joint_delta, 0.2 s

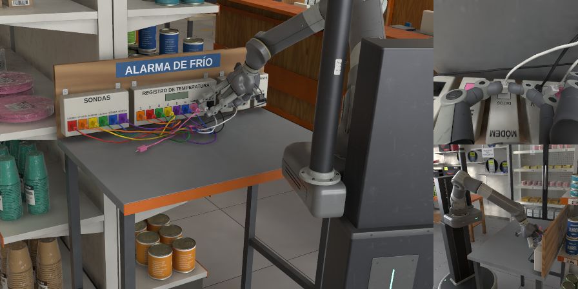R joints 23 52 48 91 -69 33 -69, 785 160 54, 47 21 -86, -39 92 1, 8, tips 0 -18 157, 30 122 160, 0 14 159, -30 126 156. Torso joints 728. Camera -1175 636 687, 91 -20 -36, -20 -98 4

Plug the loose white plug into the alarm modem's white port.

R487517499469502512482492t500521487i500502499m500467475r500500500
